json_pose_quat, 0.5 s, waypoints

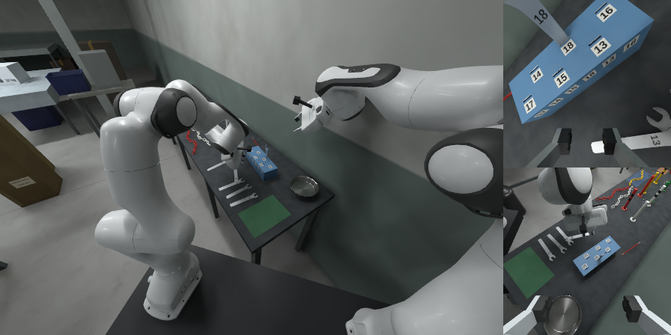R 643 10 365, 3 69 -72, 99 6 11, 80. L 660 284 94, 33 -47 -82, -94 -11 -31, 34. Camera -84 22 741, 71 20 -68, 27 -96 0
{"right": {"position": [0.643, 0.010, 0.365], "rotation": [0.234, -0.620, -0.691, -0.288], "gripper": 0.080}, "left": {"position": [0.660, 0.284, 0.094], "rotation": [0.056, 0.685, -0.665, 0.293], "gripper": 0.034}}

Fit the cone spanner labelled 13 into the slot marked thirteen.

{"left": {"position": [0.639, 0.295, 0.094], "rotation": [-0.053, 0.502, -0.852, 0.142]}}
